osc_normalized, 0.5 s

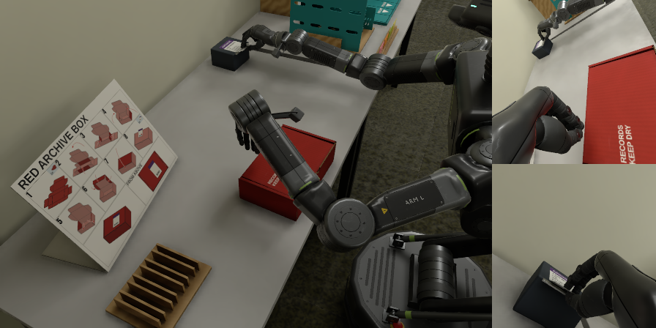R 818 -456 868, 69 -16 -70, 68 -16 71, 0, tips 15 41 123, 23 53 126, 6 54 125, -10 40 60, -21 40 54. L 576 169 933, 0 0 -100, -30 95 0, 0, tips 14 -40 124, 21 -49 125, 4 -50 125, -13 -51 122, -27 -53 109. Base. Camera 331 936 1647, 25 -68 -69, -95 -31 -3

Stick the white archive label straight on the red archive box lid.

[0.000, 0.004, 0.016, 0.000, 0.000, 0.000, 1.00, 0.000, 0.000, 0.000, 0.000, 0.000, 0.000, 0.000, 0.000, 0.000, -0.001, 0.010, -0.012, -0.005, 0.011, -0.014, 0.002, -0.001, -0.001, 0.000, 0.000, 0.000, 0.99, 0.000, 0.000, 0.000, 0.000, 0.000, 0.000, 0.000, 0.000, 0.000, 0.000, 0.000, 0.000, 0.000, 0.000, 0.000, 0.000, 0.000, 0.000]
